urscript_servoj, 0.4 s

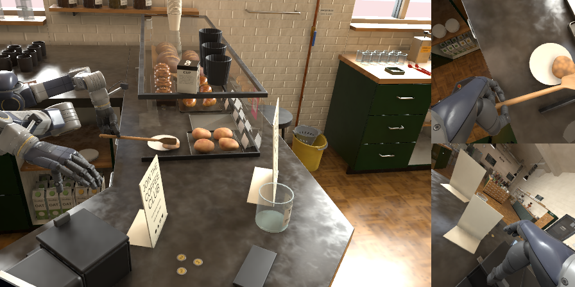R joints -6 109 61 100 -55 -99 -68, 457 -472 201, 36 -11 -93, 88 -29 38, 96, tips 15 -12 123, 21 106 124, 4 106 125, -13 107 122, -28 104 102. L joints 23 100 -73 88 89 -97 170, 515 22 59, 32 -64 -69, 5 -72 69, 1, tips 18 -34 107, 21 -56 108, 7 -45 62, -10 -43 55, -22 -42 50. Torso joints 492. Camera 645 -1258 750, 17 86 -49, 98 -17 5
servoj([-0.0984, 1.9019, 1.0613, 1.7473, -0.9681, -1.7325, -1.1870]) # right
rq_move(0) # right
set_thumb([0.015, -0.012, 0.123]) # right
set_index([0.021, 0.106, 0.124]) # right
set_middle([0.004, 0.106, 0.125]) # right
set_ring([-0.013, 0.107, 0.122]) # right
set_little([-0.028, 0.104, 0.102]) # right
servoj([0.4035, 1.7368, -1.2793, 1.5342, 1.5508, -1.6967, 2.9615]) # left
rq_move(252) # left
set_thumb([0.018, -0.034, 0.107]) # left
set_index([0.021, -0.056, 0.108]) # left
set_middle([0.007, -0.045, 0.062]) # left
set_ring([-0.010, -0.043, 0.055]) # left
set_little([-0.022, -0.042, 0.050]) # left
set_torso([0.492])

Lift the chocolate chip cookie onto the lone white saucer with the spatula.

servoj([0.3884, 1.6892, -1.2567, 1.5174, 1.5263, -1.6212, 2.9901]) # left
rq_move(255) # left
set_thumb([0.020, -0.043, 0.103]) # left
set_index([0.021, -0.046, 0.102]) # left
set_middle([0.007, -0.045, 0.063]) # left
set_little([-0.022, -0.042, 0.051]) # left
